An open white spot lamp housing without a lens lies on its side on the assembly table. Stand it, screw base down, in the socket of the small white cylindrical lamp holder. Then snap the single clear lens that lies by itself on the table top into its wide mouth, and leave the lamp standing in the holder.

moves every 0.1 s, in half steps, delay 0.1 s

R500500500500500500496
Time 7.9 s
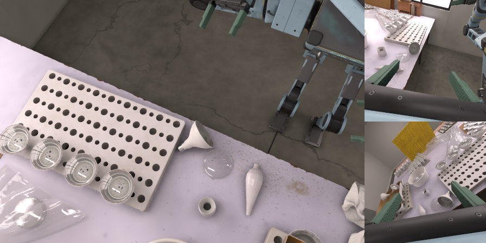C568 R504706401453534418430542558110e496749478 L603737340413538530535505594110e695779316

R498508495503496504500
R497522487509492509493
R495538479514486516500
R493548474519482521493
R492554471520478523500
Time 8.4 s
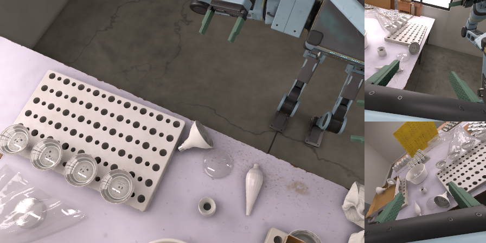C568 R503712398456536417422531555093e496754475 L603737340413538530535505594110e695779316

R492554471521478524493
R492554471521478524500
R492554471521478524493
R492556471521478524500
R492556471521478524493
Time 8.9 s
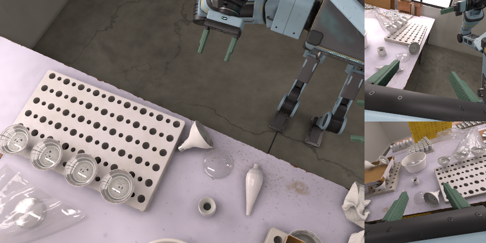C568 R501726390465543417408502540078e497766471 L603737340413538530535505594110e695779316

R491554473521480524500
R491556473521480524493
R491556473521478524500
R492556471521478524493
R491554473521478524500
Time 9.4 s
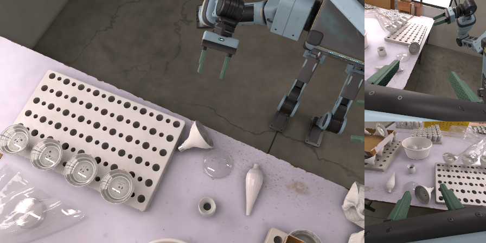C568 R499741383470552420405475519058e499774471 L603737340413538530535505594110e695779316

R491554473521478524493
R491554473521478524500
R489554472521478524493
R489556472521478524500
R491554473521478524494
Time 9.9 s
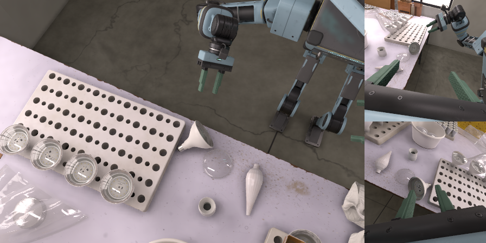C568 R496756375473561425412452492043e500774473 L603737340413538530535505594110e695779316

R491554473521480524500
R490558470521480524500e491478495
R486564466517482520500e493490492
R484568461510488512500e497506483
R485560463
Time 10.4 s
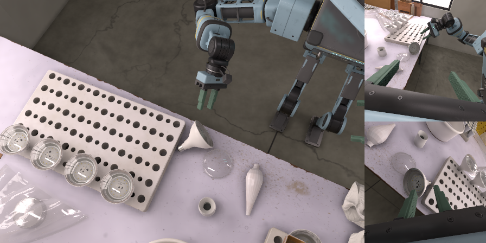C568 R493773367473568432427439468037e498769473 L603737340413538530534505594110e695779315

R489544472502498501497
R495526484500500500497
R499510493
hold
hold
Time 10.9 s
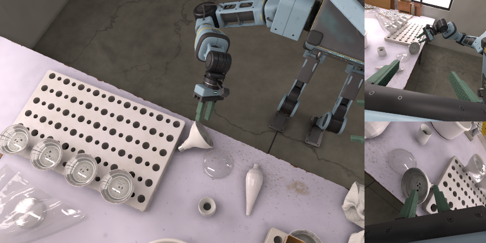C568 R491781361473569432428439467034e499773469 L603737340413538530535505594110e695779316

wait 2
R490510488500498500500
R482520473500496500500
R481530466
R485534463500498500500
R487534464
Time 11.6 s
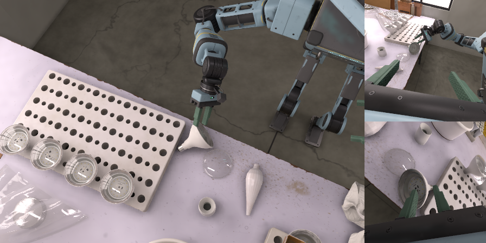C568 R489785357474569432429439466034e499776466 L603737340413538530534505594110e695779315

R488532467
R489528474
R492520480
R496510489
hold
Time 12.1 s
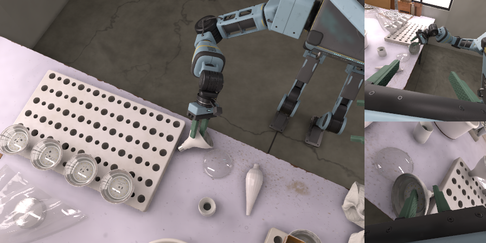C568 R486792349474569432429439465034e500782459 L603737340413538530534505594110e695779316

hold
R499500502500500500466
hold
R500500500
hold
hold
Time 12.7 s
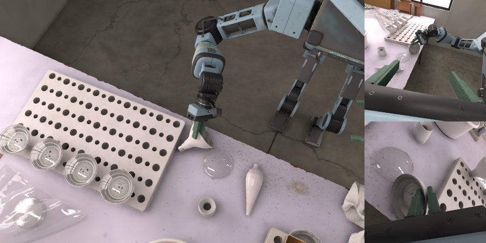C568 R485793348474568432429439465010e500782458 L603737340413538530535505594110e695779316

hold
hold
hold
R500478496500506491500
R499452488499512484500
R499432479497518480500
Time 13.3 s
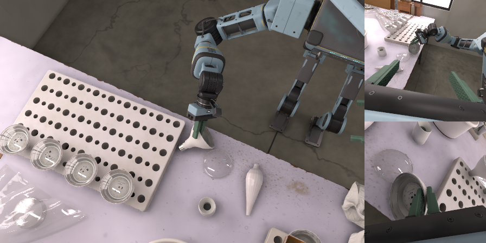C568 R485790348475569432426442467009e500782457 L603737340413538530535505594110e695779316

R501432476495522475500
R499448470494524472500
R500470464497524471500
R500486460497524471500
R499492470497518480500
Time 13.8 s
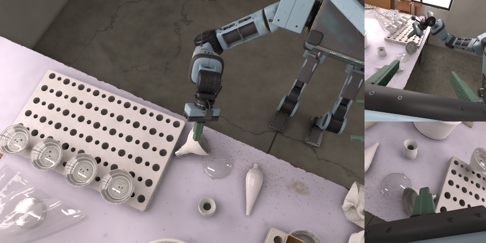C568 R485776340479573435409461486000e499780441 L603737340413538530534505594110e695779316

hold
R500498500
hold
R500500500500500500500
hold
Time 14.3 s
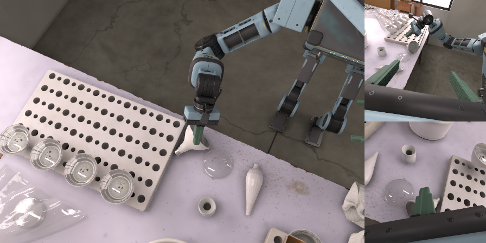C568 R485776337479573435406466492000e500781436 L603737340412538530535505594110e695779315

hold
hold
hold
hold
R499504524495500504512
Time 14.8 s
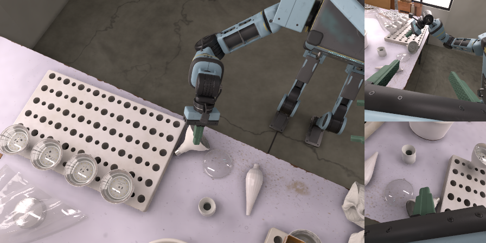C568 R485776337479573435406466492000e500781436 L603737340413538530535505594110e695779316

R499506551493502510531
R496510574488504514500
R496512583486504518515e496478632
R499516578487502516500e495450639
R501518564492500512500
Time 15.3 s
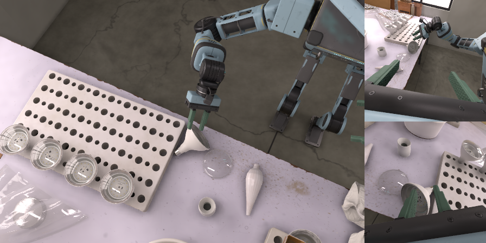C568 R485778354470564430411455498035e499780457 L603737340413538530535505594110e695779316

R501522552494500508500e519492577
R500520540496502507500
R498518530497502505500
R499510515
hold
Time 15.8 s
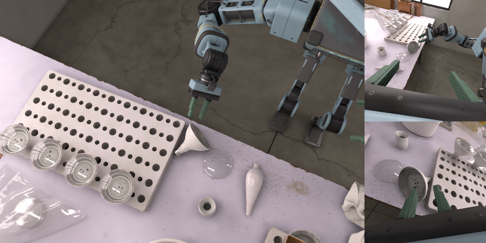C568 R485783365465558427414449501035e503777477 L603737340413538530535505594110e695779315

R500500500
hold
hold
R494512486
R489524472
R485530463
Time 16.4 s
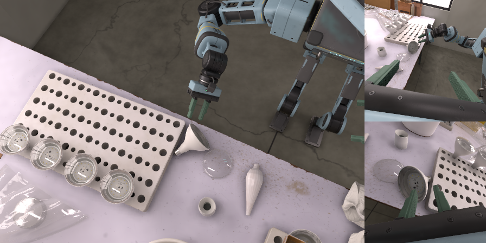C568 R484785363465559427414450501035e503778477 L603737340412538530534505594110e695779315

R483530462
R483528462
R484528465
R488524471
R490518479
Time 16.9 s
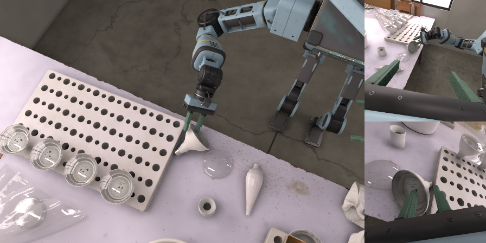C568 R480792354465559427414449501035e503782468 L603737340413538530534505594110e695779315

R495508488
hold
hold
R501500503500500500465
hold
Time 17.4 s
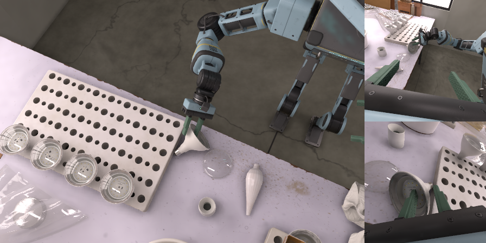C568 R479794351465558427414449501035e503785465 L603737340412538530535505594110e695779315

R500500500
hold
hold
hold
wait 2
R501476494500504491500
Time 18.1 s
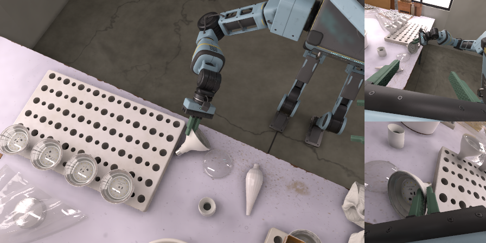C568 R479794351465558427414449501008e503785466 L603737340413538530535505594110e695779315

R502448487500512482500
R502428479499518475500
R505432473498522472500
R504448466498524470500
R507470461498524470500
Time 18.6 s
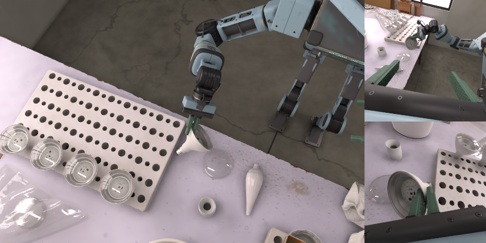C568 R479781348466564431407464512008e500783454 L603737340413538530535505594110e695779315

R508482457498524470500
R507484456498524470500
R507486456498524470500
R508486457498524470500
R508486457498524470500
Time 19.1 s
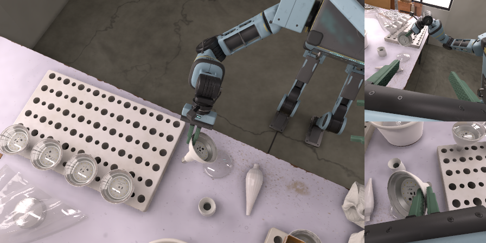C568 R481775336471572437406492533008e501783433 L603737340413538530534505594110e695779315

R508484457500524469500
R508486457500524469500
R508484457498524470500
R508486457498524470500e511472452
R508484457498524470500e509466455
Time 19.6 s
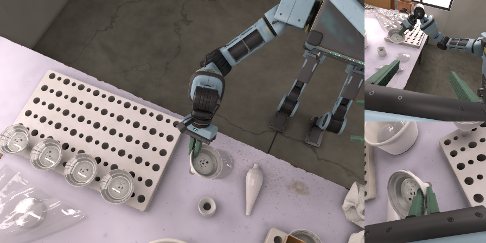C568 R483772325480579442417518553008e505778415 L603737340413538530534505594110e695779315

R509484455498524470500e513468453
R510486454498524470500
R511492447499524470500
R511496438499524470500
R512502432498522472500
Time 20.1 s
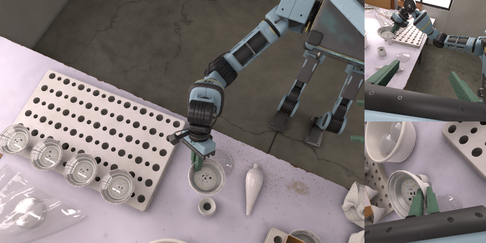C568 R485768312490583445440540570008e510769401 L603737340413538530534505594110e695779315

R511504434498518477500
R509506446497514483500
R506504462497510487500
R501502480
hold
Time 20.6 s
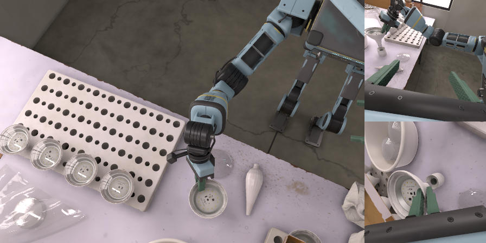C568 R488769297499583445461550577008e517760389 L603737340413538530535505594110e695779315

R500498500
hold
R500502500
R496522503
R495542504501500503500
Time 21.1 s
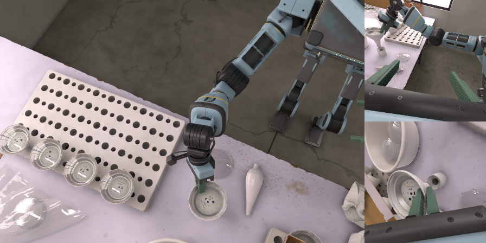C568 R488770296499583445461551577008e517759389 L603737340413538530535505594110e695779315

R496550503
R497550501
R499546502
R499542502
R500530500
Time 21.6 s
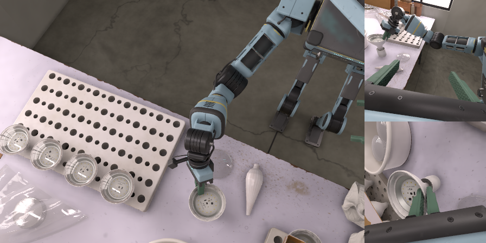C568 R487783297498584445461550577008e517767391 L603737340413538530535505594110e695779316

R500518500
hold
R500506500500500500525
hold
hold
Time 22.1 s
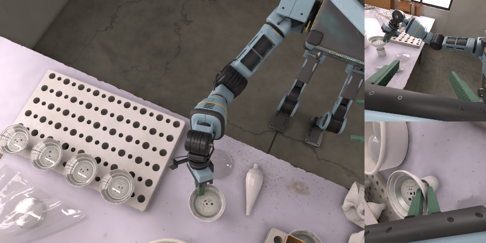C568 R487786297498583445461550577018e517770392 L603737340412538530535505594110e695779316

hold
hold
hold
hold
hold
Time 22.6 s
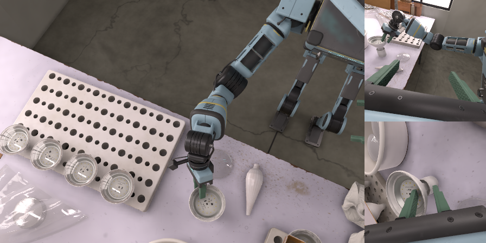C568 R487787297498583445460550577033e517770392 L603737340413538530535505594110e695779316

R501480512e500502500
R501460525501502498500
R504450536499504497500
R506454541497508496495
R511474539494516495500
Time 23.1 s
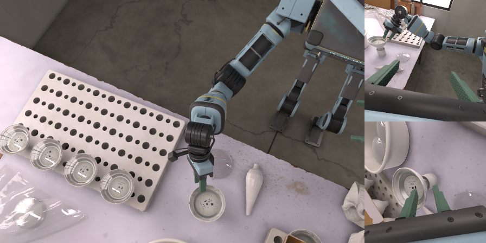C568 R488778302498583444463551578032e516770394 L603737340413538530535505594110e695779316

R519494532489522490497
R521512529487526486500
R521522524486528488500
R523538516486530488500
R522554509487530486500
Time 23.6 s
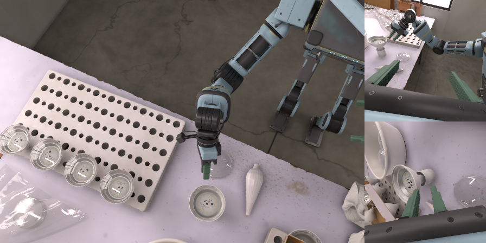C568 R493779310492577437486562577025e515783403 L603737340413538530535505594110e695779316

R520568501487528486500
R516576495488526489500
R515572492488524489500e522546531
R514562494489522490500e519536528
R508546497492516494500
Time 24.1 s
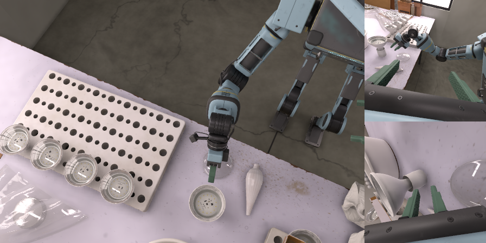C568 R498797310484570431512571569025e523798411 L603737340413538530535505594110e695779316

R508532497496510495500
R503516499
hold
hold
R500500500
R501504498
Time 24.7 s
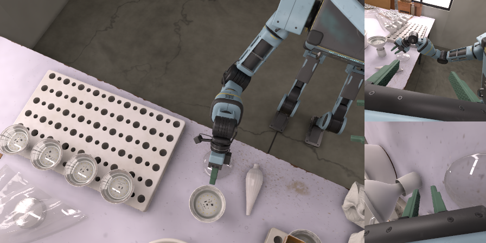C568 R499803310481569430518573566025e526803414 L603737340413538530535505594110e695779316

R498520495
R497536492499500502500
R498536495
R501528503
R506516523
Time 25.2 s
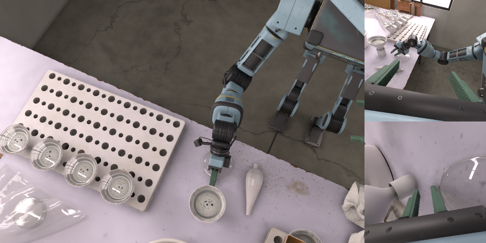C568 R499809308481568429518573566025e527804415 L603737340413538530535505594110e695779316

R511506544
R516504562
R517504569
R518504570
R518504565
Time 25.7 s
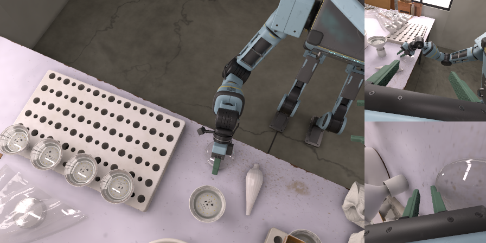C568 R502810322481568429517574565025e528809426 L603737340412538530535505594110e695779316

R514504552
R510500539
R505482521
R503460513498500499500
R507460530489502504500
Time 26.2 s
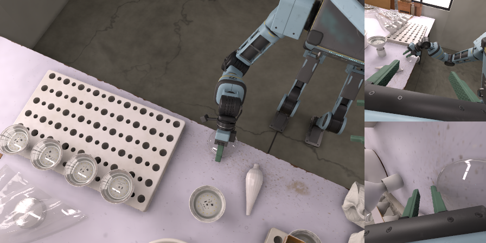C568 R505808332481568429518573566025e528812436 L603737340413538530535505594110e695779316

R514476556479500505500
R521490578473500509500
R523494588469500509500
R524500591469500509500
R523504583469500509500
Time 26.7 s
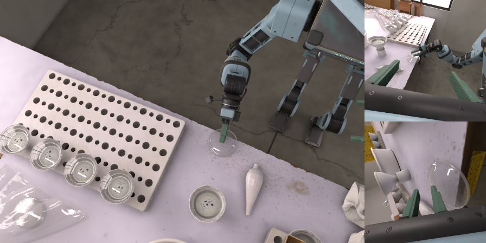C568 R510803350477550416513587548025e534817456 L603737340412538530535505594110e695779316

R520514566466500510500
R514524548466500510500
R509532531466500510500
R506536523466500510500e546484559
R505534521469500509500e522480549
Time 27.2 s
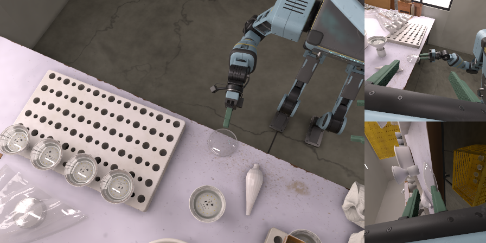C568 R514808364474520405506598519025e554816485 L603737340413538530535505594110e695779316

R504526518474500507500
R504518513481500506500
R502514510487500504500
hold
hold
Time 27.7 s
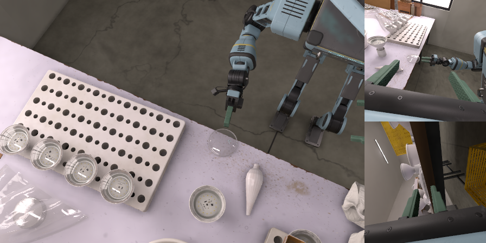C568 R515814368474500404500600500025e554811494 L603737340413538530535505594110e695779315

R500500500
hold
R501500498500500500497
R500498487
R497498474499500502500
R497500471
R497500476
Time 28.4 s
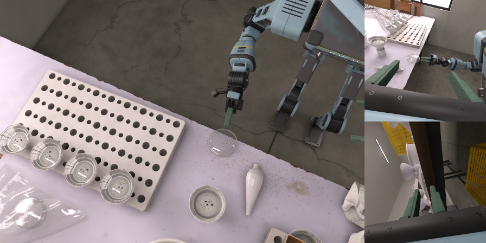C568 R515814366474500404500600500022e554812492 L603737340412538530535505594110e695779315

R497500487
R498500495500500500497
R500500500
R500500500500500500481
hold
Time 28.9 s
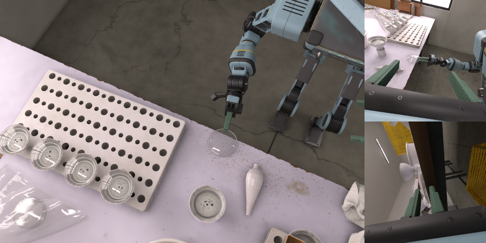C568 R514814362474499404499600500019e554814488 L603737340413538530535505594110e695779315

hold
hold
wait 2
R501472503
R501442503
R497416492e513516475
